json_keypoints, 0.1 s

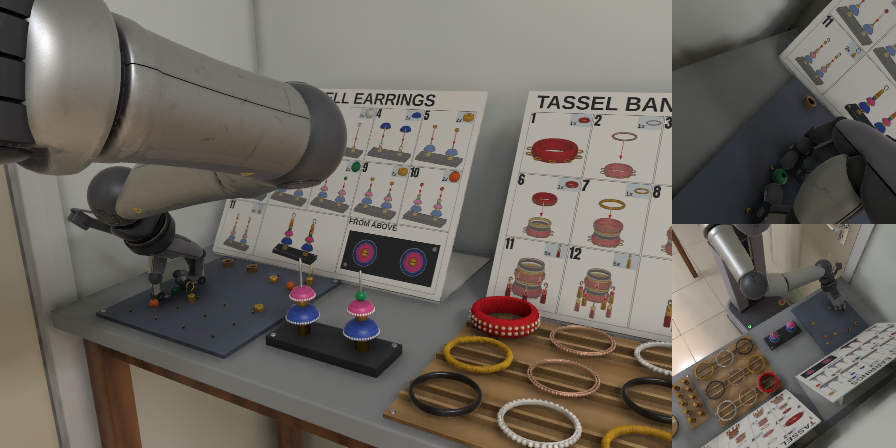R 497 94 803, 2 14 -99, 99 -13 0, 9, tips 15 23 90, 15 54 92, 5 36 62, -8 34 55. Base. Camera -114 -461 1143, 86 42 -29, 43 -90 -3
{"arm": {"points": [494.9, 78.0, 922.2, 482.6, 96.4, 803.3, 511.7, 92.5, 803.3], "thumb": [14.7, 23.5, 89.9], "index": [14.6, 54.5, 91.6], "middle": [5.2, 36.4, 61.9], "ring": [-8.1, 33.5, 55.1]}, "base": [0.0, 0.0, 0.000]}

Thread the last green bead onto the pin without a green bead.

{"arm": {"points": [494.7, 78.1, 921.8, 484.8, 96.3, 802.9, 509.3, 93.0, 803.0], "thumb": [14.7, 27.5, 89.9], "index": [15.6, 49.5, 91.5], "middle": [5.2, 36.5, 62.1], "ring": [-8.1, 33.5, 55.2]}, "base": [0.1, -0.2, 0.000]}
